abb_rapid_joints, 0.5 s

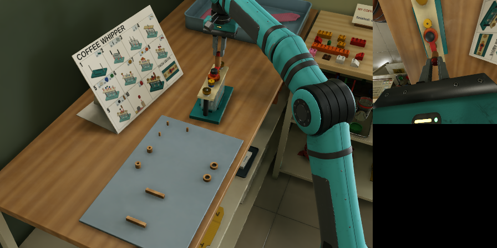R joints 62 26 61 2 95 41, 466 -743 192, 1 5 -100, 97 -22 -1, 15. Camera 458 527 980, 7 -74 -67, -100 -10 1
MoveAbsJ [61.9,26.4,61.1,1.8,94.7,41.1], vmax, fine, tool0;
g_MoveTo 14.8;

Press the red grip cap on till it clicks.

MoveAbsJ [61.9,26.3,61.4,1.8,94.4,41.1], vmax, fine, tool0;
g_MoveTo 0.0;
